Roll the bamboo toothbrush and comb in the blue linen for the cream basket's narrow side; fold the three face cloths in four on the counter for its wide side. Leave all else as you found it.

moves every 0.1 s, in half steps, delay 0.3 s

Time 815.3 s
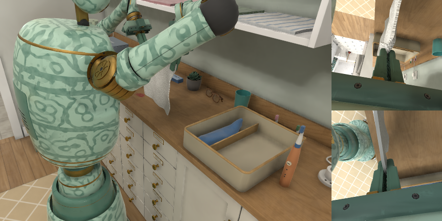C530 R516592483485597521581500558003e535528401 L486585525537576447582501558003e418587588

R473502481 L471504480507500504500
R468504477 L468504477507500504500
R471506478 L471504478507502504500
R476508484 L475508481504502506500
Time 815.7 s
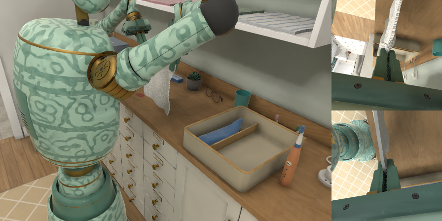C530 R514592483485597521581500558003e535528401 L485585525537577448582501558003e418586588

R481508488 L480510485504500506500
R486512491e506508496 L486510491
R493516496e511514499 L493514496
R504526501 L501526503
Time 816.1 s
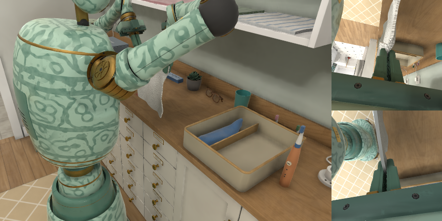C530 R508593478485597521581500558003e534528398 L479586520534581451582501558003e417583589

R510534507 L510536507502500501500
R515540511 L515540511e504528495
R521540513501500498500 L518542514
R524538516504502495500 L522540518503496497500
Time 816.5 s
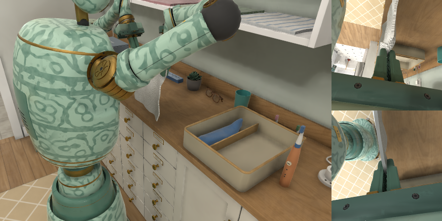C530 R507597478485597521581500559003e537531399 L478590519533582452582501558003e416585588

R527536519507504492500 L525538519506494494500
R532536523507504490500 L529538522507494492500
R534538524505502491500 L531538522506494494500
R534538524504502493500 L532538523504492495500
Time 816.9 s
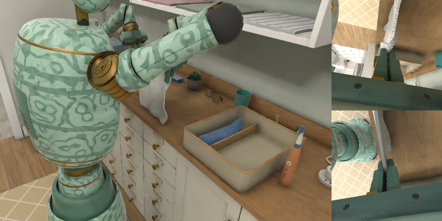C530 R512605481487597522582497558003e540534403 L483599523535582454581499559003e416593587

R534540524504502493500 L532542523506494496500
R534540524506502494500 L532542525508496496500
R534542524504502493500 L532544525508496496500
R534542524 L532544523507496498500
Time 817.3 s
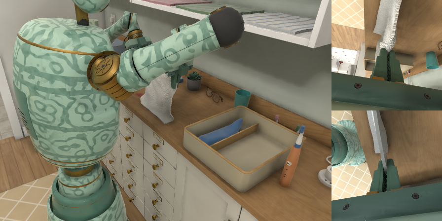C530 R519613486493596526582491556003e542537407 L489607527540582458578494562003e415599585

R532540523 L532542523
R532538523 L532540523503500503500e518518489
R534538524502500501500 L532540523504500506500e523516488
R532538523499500504500 L532538525504500506500
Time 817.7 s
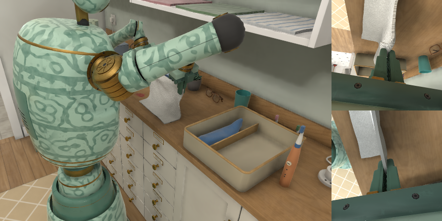C530 R527622492496596528582487555003e545542413 L497616532542583463577490563003e417605583

R531538521496498505500 L531538522503502505500
R531534521497498503500 L529536522502504507500
R531532522499498504500 L531534522502502507500
R527528521499500504500 L529530522503502505500
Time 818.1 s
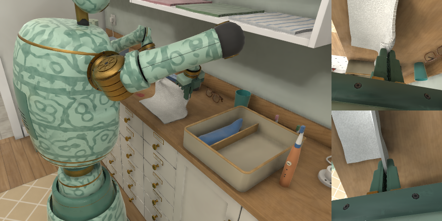C530 R534630497494596527582490556003e547548418 L504624538538585464578492562003e422608580

R527526519499500504500 L527528519503502505500
R525524519499498504500e501514523 L525524519503500505500
R526522517 L525522519503500505500
R524520516497500501500 L524520518503502505500
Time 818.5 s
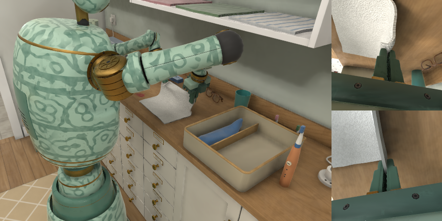C530 R539636501491596525582493557003e548553422 L510630542533587463580495560003e426609578

R522518516497500501500 L522520516503502505500
R520518515499500502500 L520520515
R520516515499500502500 L520518515503500503500
R519516512 L518514514503500505500
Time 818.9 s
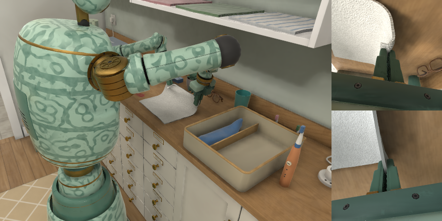C530 R546642505488597523582497558003e548558428 L516635546528589464581498559003e433609575

R519514512499498502500 L518514514
R517514512 L519514512501502503500
R515512511499500502500 L515512511501502503500
R508508507 L508508507
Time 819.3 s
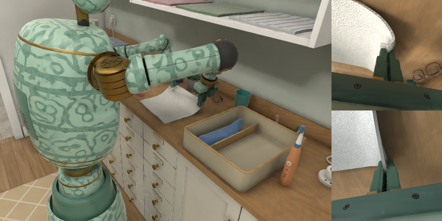C530 R550645509487597522581498558003e548562432 L521639550525590465581500558003e438609573

hold
hold
hold
hold
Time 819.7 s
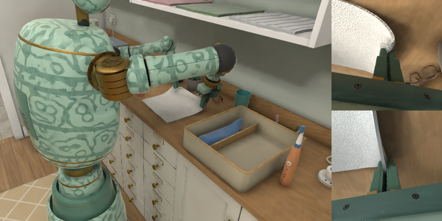C530 R553647511485597521581500558003e548565434 L524641552524591465582501557003e440608572

R495492496499502497500 L494494500
R487482494497502495500 L490486499503500499500
R482476492497502495500 L486482498
R480476491499502496500 L484482497501502498500
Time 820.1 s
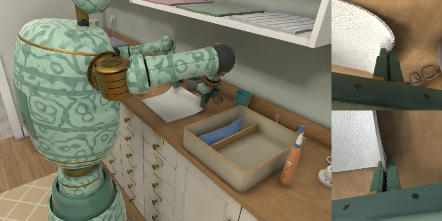C530 R553647511485597521581499558003e548564434 L524641552524591465582501558003e440608572

R482476492499504496500 L484482497501502498500
R480478491497504495500 L481482494503502499500
R474478489497504495500 L478482495503500497500
R472476489500504494500 L477480495503500497500
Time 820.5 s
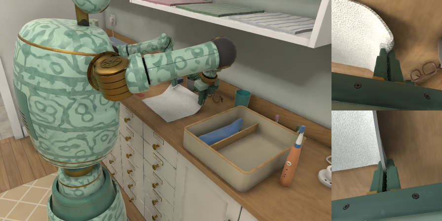C530 R549641509490597521582497557003e547558432 L521637551525590466582498557003e437607575

R470476488500504494500 L473480493503502497500
R468476488500504494500 L469480492504502495500
R466478487501504492500 L465482491504500495500e471496512
R463480486502506492500 L462482488504500495500
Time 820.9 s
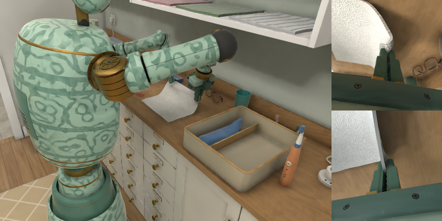C530 R544636507495598520584493554003e546551430 L516632550528590468582495557003e432606578

R461486483502504492500 L461488485504500493500
R460494481501504490500 L459496485504498493500
R458502480501502490500e485466501 L457502484506498496500
R459506478501502490500 L456508481508498496500
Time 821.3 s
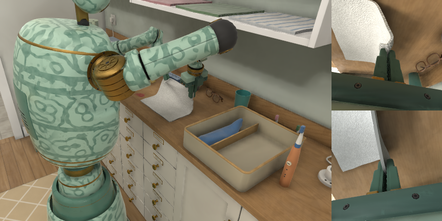C530 R536631505501598522585488551003e544545428 L509628547532590470582490556003e425606580

R459510476501502490500 L456514481508496494500
R461514477501502490500 L458518480508496496500
R465518478501500492500 L462522481509496497500
R469520479501500492500 L465526485509496497500
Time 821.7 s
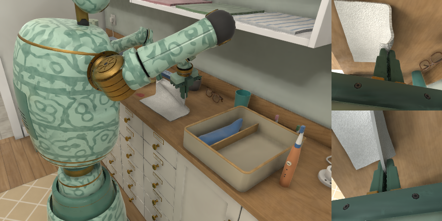C530 R527631500509597523585481549003e541539430 L500628543537590475580484557003e416607582

R473524481499502491500 L469530486509498499500
R476530482498502493500 L473532487511498499500
R478532482500502494500 L476534488509498499500
R482530484500500494500 L478534489507498498500e482518492
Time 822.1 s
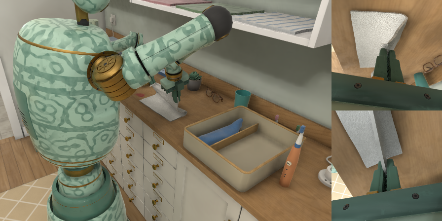C530 R520634496515596524584475548003e540539433 L492632539540590481578478559003e409610581

R485530487500500494500 L482532492505498497500
R489528488499502496500 L485530493505498497500
R491526489499502496500 L487530494
R492526491499500496500 L487528496504498499500
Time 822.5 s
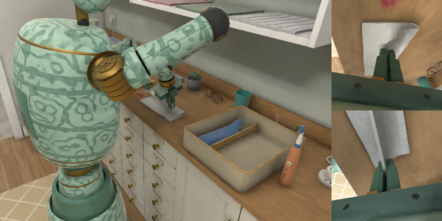C530 R516639493519595524583471548003e540541437 L487638536541590485577474558003e406613580

R494526492 L489526496
R494524492499500497500e496502513 L492524498503498499500
R496522492499502496500 L494524500503498497500
R497522495 L492524499
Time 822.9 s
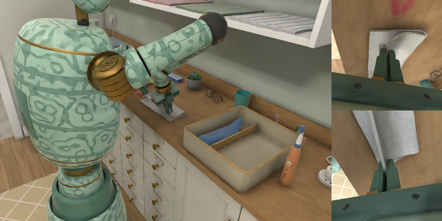C530 R513645491522594525582469548003e540545441 L485644535543590487576472558003e402616578

hold
R501508496 L497508501
hold
hold
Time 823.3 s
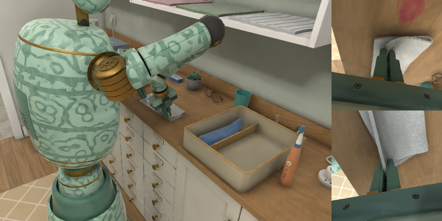C530 R512649490523594525582467547003e540548445 L483648533544589488575470559003e399619576

R504498499498498499500 L499500502502498501500
R508492501498496499500 L498496499501496503500
R510490501498494499500 L498494499501494503500
R510490501497494501500 L499492497501492503500
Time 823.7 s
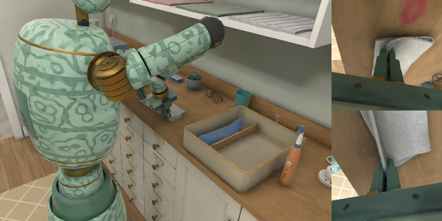C530 R512649490523594525582467547003e540548445 L483648533544589488575470559003e399619576

R510492503497492501500 L497494497499492502500
R511496504497492501500 L497498495499492502500
R511504504497492501500 L496504494501492503500
R510508503498492499500e509506486 L496508494501492503500
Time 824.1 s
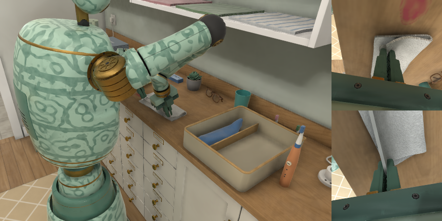C530 R514647491521594525580468551003e540545442 L483646532544589490573471562003e401618577

R508512501498494499500e511512487 L496512494499494502500
R506516500497494501500e511510487 L496516494499494502500
R504518499 L497516497499494502500
R504516499500496500500 L498514499
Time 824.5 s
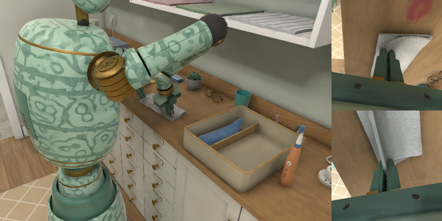C530 R515647492519595525577470556003e541547440 L482646531543590492570472566003e402619576

L498512499
hold
R502504501498500499500
hold
